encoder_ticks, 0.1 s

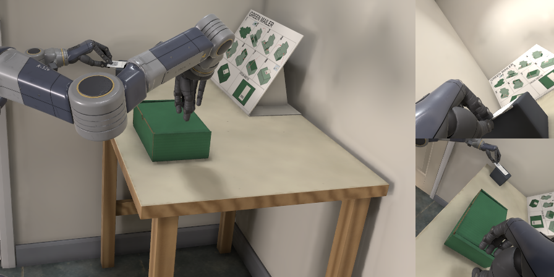R joints 41 87 -70 67 111 -88 -58, 541 -170 953, 0 0 -100, 6 100 0, 31, tips 15 24 125, 21 70 126, 4 70 126, -12 70 121, -27 72 109. L joints 85 16 -30 89 98 -54 -80, 486 488 880, 87 -2 -49, -49 1 -87, 0, tips 14 -40 125, 20 -52 126, 4 -53 124, -12 -51 122, -27 -49 109. Torso joints 471. Base. Camera 148 -1256 1389, 36 84 -40, 93 -35 9
2511,3040,1249,2812,3316,1047,1390,31,15,24,125,21,70,126,4,70,126,-12,70,121,-27,72,109,3013,2232,1702,3061,3165,1435,1143,0,14,-40,125,20,-52,126,4,-53,124,-12,-51,122,-27,-49,109,471,0,0,2048

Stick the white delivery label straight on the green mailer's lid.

2510,3040,1249,2811,3316,1047,1390,30,15,25,125,21,69,126,4,69,126,-12,70,121,-27,72,109,3011,2234,1701,3059,3160,1436,1149,0,18,-62,116,19,-38,120,4,-50,123,-12,-47,120,-27,-49,109,470,0,0,2048
